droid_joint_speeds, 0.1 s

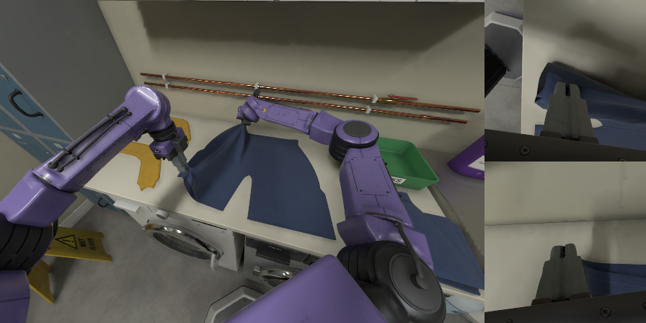R joints 102 44 71 71 48 56 58, 764 -356 106, 74 -18 -64, -41 -88 -22, 4. L joints 95 11 104 71 -36 -130 -22, 524 -15 146, -9 -10 -99, 75 -66 -1, 3. Torso joints 695. Base. Head -26 46. Camera 123 -35 534, 63 -30 -72, -43 -90 0

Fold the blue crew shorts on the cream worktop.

[0.12, 0.24, 0.05, 0.23, -0.04, 0.12, 0.23, 0.98, 0.22, -0.15, -0.04, 0.00, 0.28, 0.04, 0.20, 1.00, 0.000, 0.000, 0.000, 0.00, 0.00, 0.00]
